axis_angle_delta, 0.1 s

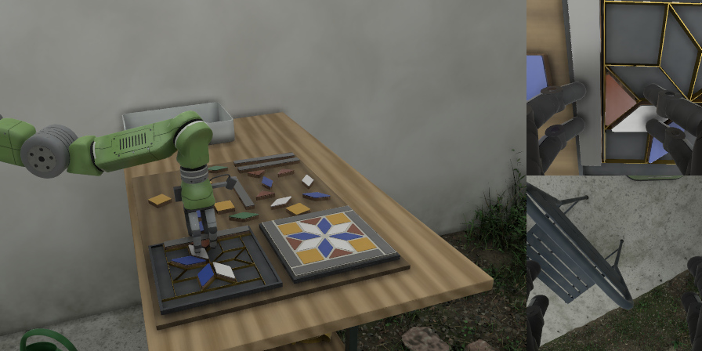R 446 -268 137, 0 0 -100, 0 100 0, 126, tips 18 -74 147, 18 74 147, -18 74 147, -18 -74 147. L 558 342 47, 0 0 -100, 61 -79 0, 51, tips 18 33 147, 18 -33 146, -18 -36 146, -18 39 146. Base. Camera 1052 -509 630, -33 85 -41, 94 35 -5

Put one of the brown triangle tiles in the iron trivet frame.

right position: 0.0 0.0 0.0
left position: 0.0 0.0 0.3; gripper: 5.2; thumb: 0.0 0.0 0.0; index: 0.0 -0.1 0.0; middle: 0.0 0.1 0.1; ring: 0.0 -0.5 0.1
base: 0.0 0.0 0.0
